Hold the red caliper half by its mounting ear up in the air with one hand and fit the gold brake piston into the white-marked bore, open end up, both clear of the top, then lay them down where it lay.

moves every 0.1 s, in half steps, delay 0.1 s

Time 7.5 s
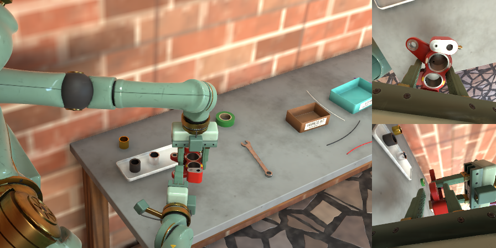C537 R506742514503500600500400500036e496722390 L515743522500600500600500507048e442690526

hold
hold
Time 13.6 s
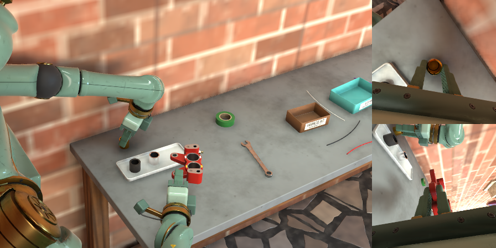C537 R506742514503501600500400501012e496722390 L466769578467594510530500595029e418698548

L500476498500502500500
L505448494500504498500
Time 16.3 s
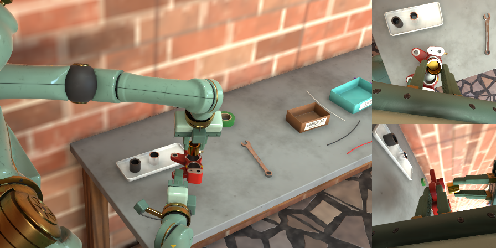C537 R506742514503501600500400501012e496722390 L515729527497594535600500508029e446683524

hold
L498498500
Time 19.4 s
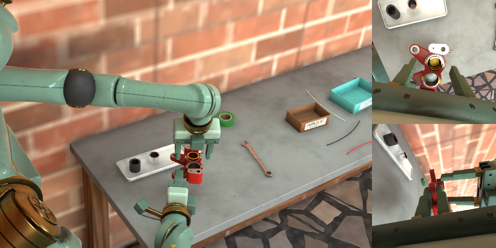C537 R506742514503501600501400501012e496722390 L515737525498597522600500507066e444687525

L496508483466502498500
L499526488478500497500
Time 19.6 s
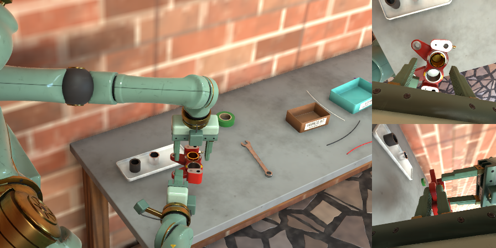C537 R506742514503501600501400501012e496722390 L514737523499600508600500506066e443687527

L501532494488500499500
L500524498
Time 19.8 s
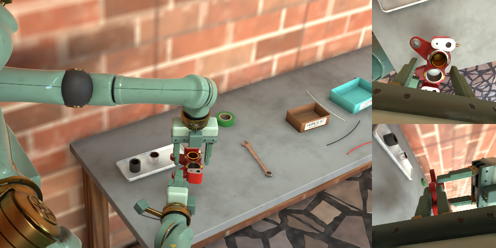C537 R506742514503501600501400501012e496722390 L514740522500600501600500506066e442689527

L498512498
L498504500
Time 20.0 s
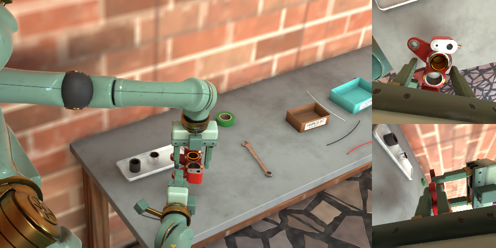C537 R506742514503501600501400501012e496722390 L514743522500600500600500506066e442690527

L498500500500500500460
L496498500500500500460
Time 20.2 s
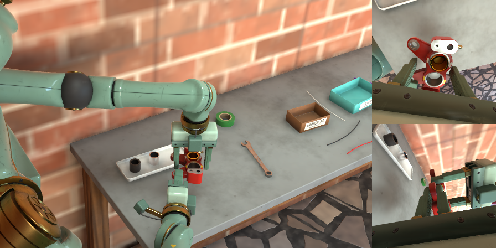C537 R506742514503501600501400501012e496722390 L514743522500600500600500506066e442690527

L496498500500500500460
L494498499500500500460
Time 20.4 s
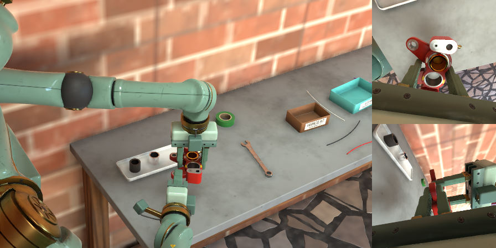C537 R506742514503501600500400501012e496722390 L514743522500600500600500506048e442690527

L496498500500500500460
L498498498500502500460
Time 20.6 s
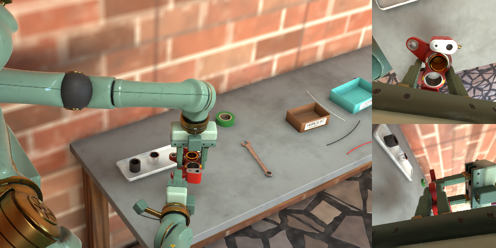C537 R506742514503501600500400501012e496722390 L514743522500600500600500507048e441691527

R504498498502502500530
R502498496
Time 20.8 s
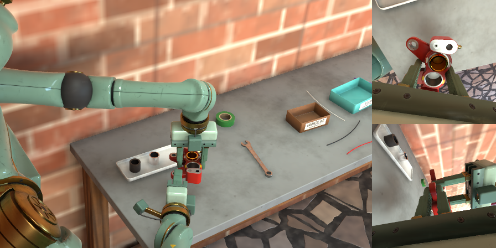C537 R506742514503501600500400501012e497722390 L514743522500600500600500507048e442691527

R502498496 L496498500
R498500496
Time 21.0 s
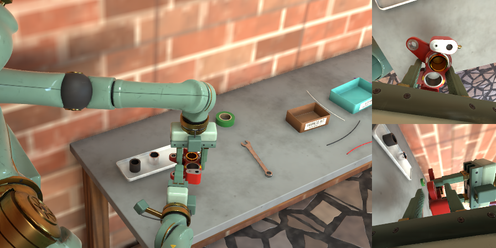C537 R506741514503500600500400500042e496722390 L514743522500600500600500506048e441691527

R498500480
R496500449
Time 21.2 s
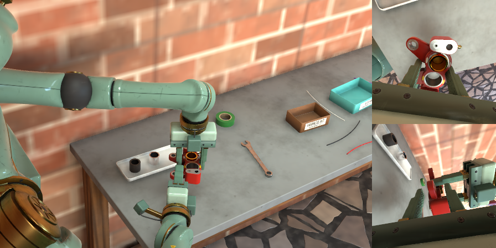C537 R506741513503500600500400500042e496723390 L514743522500600500600500506048e441691527

R495500425 L496502496502510500500
R495498419 L491514491502532500500
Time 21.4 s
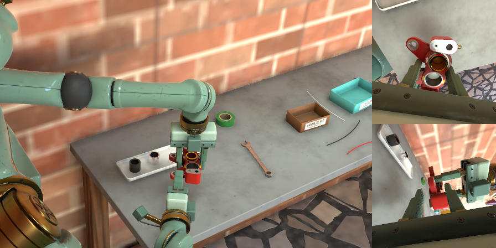C537 R506742509504500600500400500042e496723385 L514743522500600500600500506048e441691527

R497498419 L487524490500548500500
R495500421 L487526490500552500500
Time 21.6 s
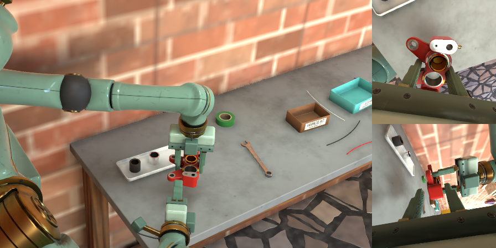C537 R506742500504500600500400500042e496721376 L513745521500600501600500495048e441692527

R495500439 L487526490500552500500
R495498469 L487526488500552500500
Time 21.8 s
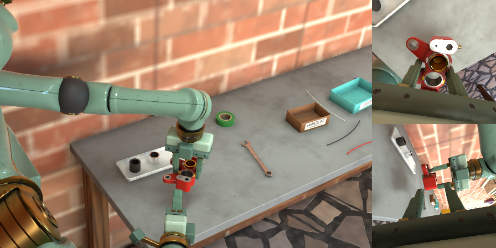C537 R506742490504500600500400500042e496719369 L511749520500600500596500471048e439695528

R499498494 L487526490500552500500
L487530490500554500500
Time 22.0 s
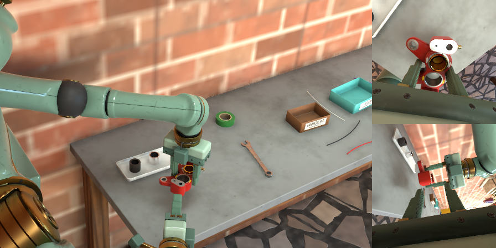C537 R505741488504500600500400500042e495718365 L510752519500600500588500453048e438697528

L487532490500550500500
L487536490500544500500
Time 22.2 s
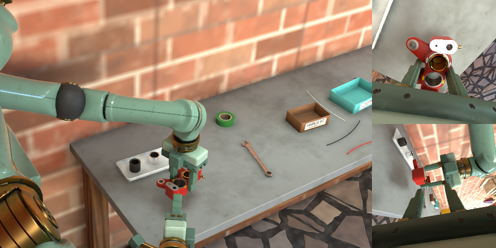C537 R506742488504500600500400500042e495718365 L509755519500600500580500440048e437699528

L491540493500532500500
L494548497500518500500
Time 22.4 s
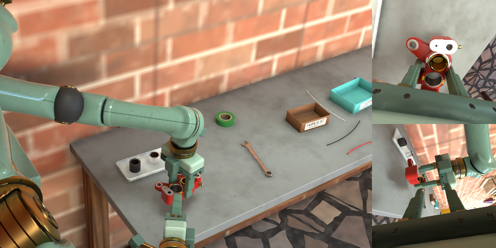C537 R506742488503500600500400500042e495718365 L508760517500600500566500425048e436701527

L498538500
L498518500
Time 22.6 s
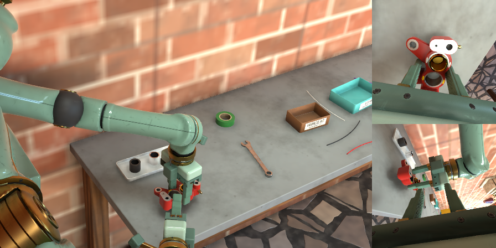C537 R505742488503500600500400500042e495718365 L507764517500600500563500422048e436703526

hold
hold
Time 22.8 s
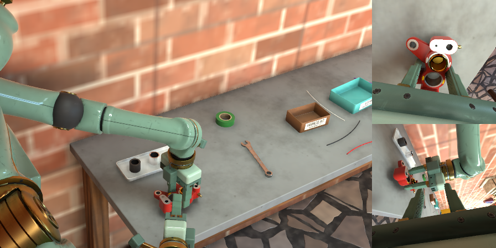C537 R506742488503500600500400500042e496718365 L507767517500600500563500422048e435704525

L500496500
hold
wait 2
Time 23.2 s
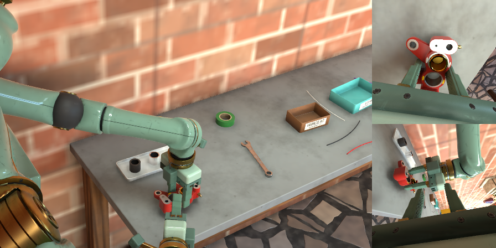C537 R506742488503500600500400500042e495718365 L507767517500600500563500422048e436704525

L502506498
L502516496
L502516496
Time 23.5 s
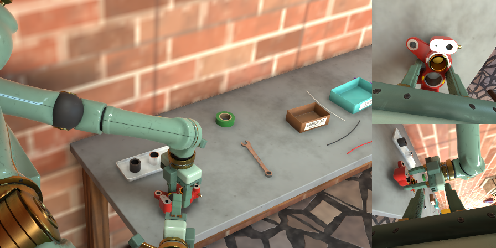C537 R505742488503500600500400500042e495718365 L508768517500600500563500422048e436704524

L502510498
L500504500
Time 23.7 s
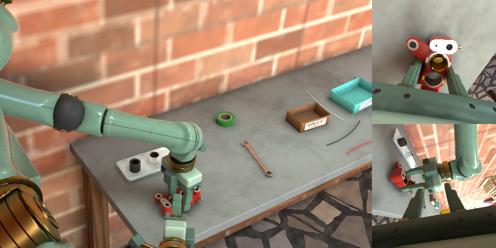C537 R506742488503500600500400500042e495718365 L508770517500600500563500422048e436704523

L500500500500500498518
hold
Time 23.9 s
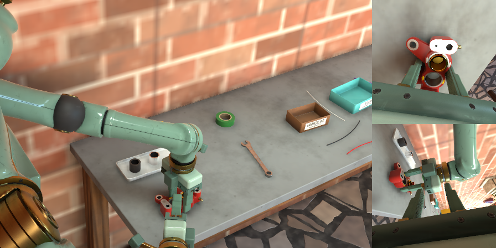C537 R505742488503500600500400500042e495718365 L508771517500600500563500422048e437704523

hold
L498498500
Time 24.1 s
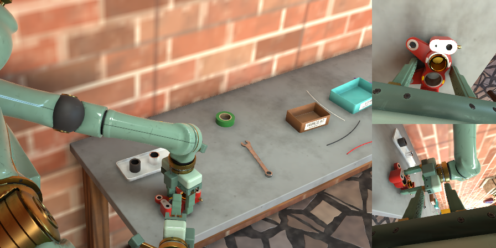C537 R505742488503500600500400500042e495718365 L508771517501600500563499422066e436704523

L498492500
L498462500
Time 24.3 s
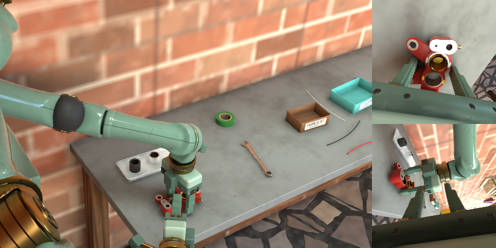C537 R505742488503500600500400500042e495718365 L508771517501600500563500422066e436704523

L500430500
L500412500
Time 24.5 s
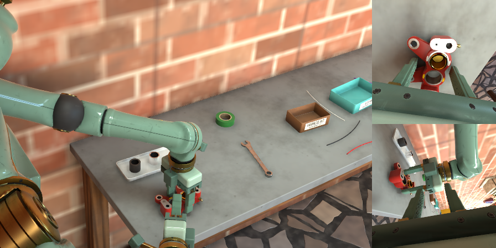C537 R505742488503500600500400500042e495718365 L508768517501600500563500422066e436704524

L498418500
L498446500
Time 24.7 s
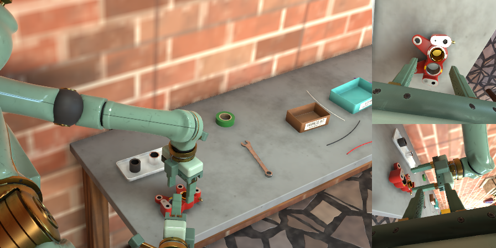C537 R505742488503500600500400500042e496718365 L508761517501600500563500422066e436702527

L498482498
hold
